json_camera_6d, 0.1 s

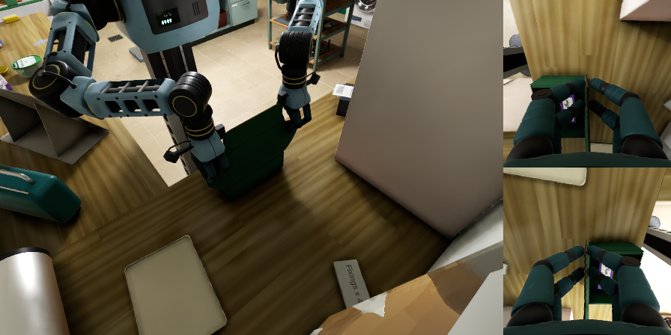R -95 13 640, 8 66 75, -62 -55 56, 3, tips 19 -11 129, 19 8 129, -19 8 129, -19 -10 129. L 117 -123 740, 8 66 75, 62 55 -56, 5, tips 18 11 130, 19 -10 129, -19 -10 129, -19 10 129. Base. Camera 656, -6 -65 -76
{"right": {"position": [-0.095, 0.013, 0.640], "rotation": [-0.779, 0.508, -0.368, -0.622, -0.552, 0.556], "gripper": 0.003, "thumb": [0.019, -0.011, 0.129], "index": [0.019, 0.008, 0.129], "middle": [-0.019, 0.008, 0.129], "ring": [-0.019, -0.010, 0.129]}, "left": {"position": [0.117, -0.123, 0.740], "rotation": [0.781, -0.509, 0.362, 0.619, 0.554, -0.557], "gripper": 0.005, "thumb": [0.018, 0.011, 0.130], "index": [0.019, -0.010, 0.129], "middle": [-0.019, -0.010, 0.129], "ring": [-0.019, 0.010, 0.129]}, "base": [0.000, 0.000, 0.000]}

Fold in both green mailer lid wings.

{"right": {"position": [-0.095, 0.013, 0.639], "rotation": [-0.779, 0.508, -0.367, -0.622, -0.551, 0.556], "gripper": 0.000, "thumb": [0.019, -0.001, 0.125], "index": [0.019, -0.006, 0.121], "middle": [-0.019, -0.007, 0.121], "ring": [-0.019, 0.006, 0.122]}, "left": {"position": [0.117, -0.124, 0.740], "rotation": [0.781, -0.509, 0.363, 0.620, 0.553, -0.557], "gripper": 0.003, "thumb": [0.018, 0.008, 0.129], "index": [0.019, -0.007, 0.128], "middle": [-0.019, -0.006, 0.128], "ring": [-0.019, 0.007, 0.128]}, "base": [0.000, 0.000, 0.000]}
